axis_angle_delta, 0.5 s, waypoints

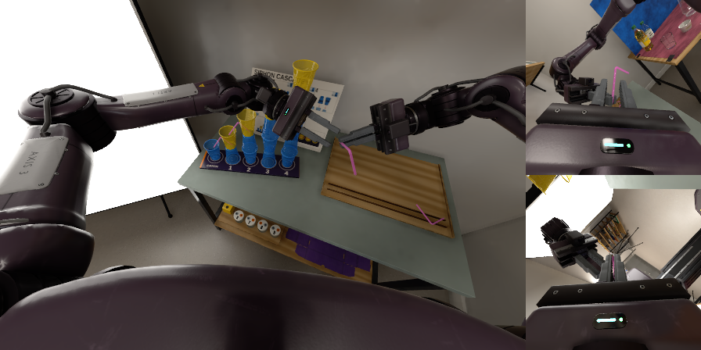R 448 -164 1116, -19 91 -37, -52 -41 -75, 3. L 428 -115 1148, -55 -83 -11, -46 41 -79, 22. Base. Camera 128 5 1418, 56 5 -83, 9 -100 0

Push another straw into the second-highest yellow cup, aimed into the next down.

right position: 0.0 0.1 0.3; rotation: 0.65 0.75 0.08 0.1; gripper: 0.0
left position: -0.1 0.0 0.1; rotation: -0.78 -0.25 -0.58 0.7
base: 0.0 0.0 0.0
